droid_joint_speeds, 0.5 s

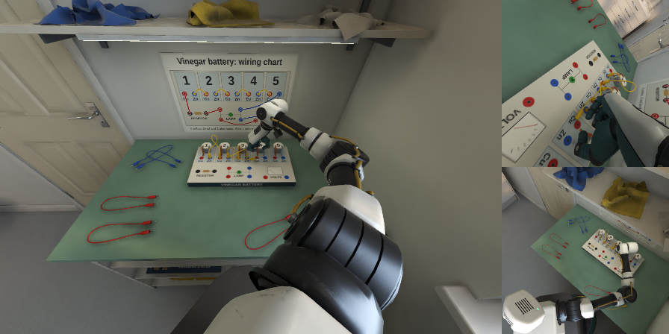R joints 10 69 86 80 -77 -53, 408 -582 960, -7 -30 -95, 69 68 -26, 12, tips 18 28 106, 18 66 107, 6 44 74, -10 41 66, -21 39 59. Torso joints 380. Base. Head -50 45. Camera 51 -69 1483, 44 -54 -72, -77 -64 1

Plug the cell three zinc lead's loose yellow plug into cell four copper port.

[0.31, -0.50, 0.04, -1.24, -0.46, 1.27, 0.87, 0.000, 0.000, 0.000, 0.000, 0.000, 0.000, 0.000, 0.000, 0.000, 0.000, 0.000, 0.000, 0.000, 0.000, 0.000, 0.000, 0.000, 0.000, 0.000, 0.00, 0.00]
